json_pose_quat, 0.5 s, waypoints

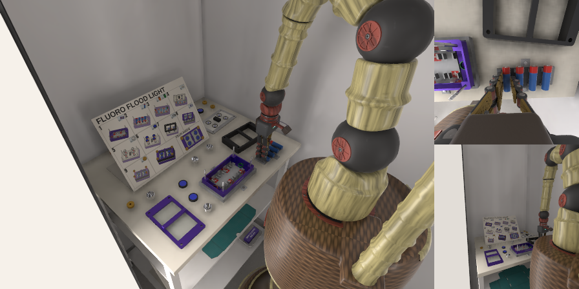R 288 -293 36, -1 0 -100, -33 -94 0, 18. Base. Camera 166 514 775, 29 -70 -66, -93 -38 0
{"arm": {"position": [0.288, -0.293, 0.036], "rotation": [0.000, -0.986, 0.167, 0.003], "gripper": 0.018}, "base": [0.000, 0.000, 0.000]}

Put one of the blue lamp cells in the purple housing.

{"arm": {"position": [0.323, -0.240, 0.117], "gripper": 0.010}}
